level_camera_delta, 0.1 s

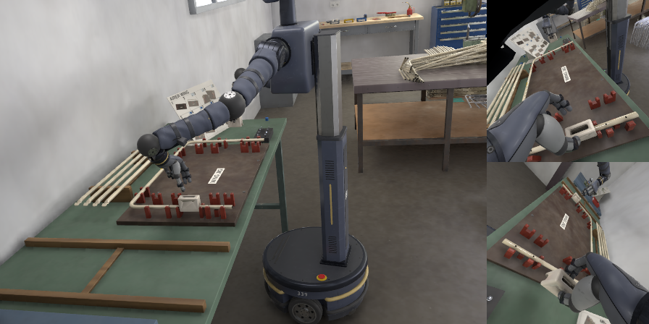R -113 611 2118, -16 98 8, -38 1 -92, 26, tips 15 27 124, 24 68 126, 6 68 125, -10 43 56, -22 42 51. L -275 617 1383, 24 97 -4, -10 -1 -100, 50, tips 15 -14 125, 24 -79 126, 7 -79 126, -10 -40 66, -21 -39 59. Base. Camera 1562, -4 37 93, 99 11 0

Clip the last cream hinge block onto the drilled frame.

R488510452498485499485t502512497i499494498m500495498r500500500l500500500 L500500500500500500501t500500500i500500500m500500500r500500500l500500500 B500500500
